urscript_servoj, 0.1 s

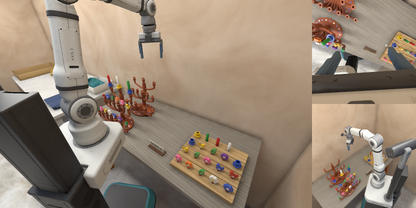R joints 31 7 99 0 74 -31, 447 -231 482, 1 0 -100, 1 -100 0, 102. Torso joints 594. Base. Camera -350 -426 667, 83 20 -53, 19 -98 -8
servoj([0.5393, 0.1135, 1.7363, 0.0012, 1.2859, -0.5453])
rq_move(19)
set_torso([0.594])
set_base([0.000, 0.000, 0.0000])

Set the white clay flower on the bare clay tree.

servoj([0.6119, 0.1005, 1.8138, 0.0018, 1.2221, -0.6704])
rq_move(112)
